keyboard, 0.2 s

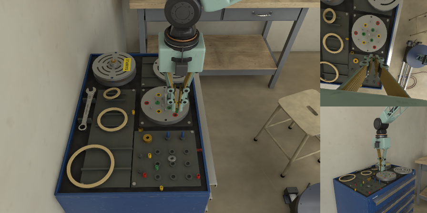R 56 642 591, 0 100 -1, 100 0 1, 8. Camera 763, 0 74 67, 100 0 0

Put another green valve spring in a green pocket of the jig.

> a9 w44 q9 x8
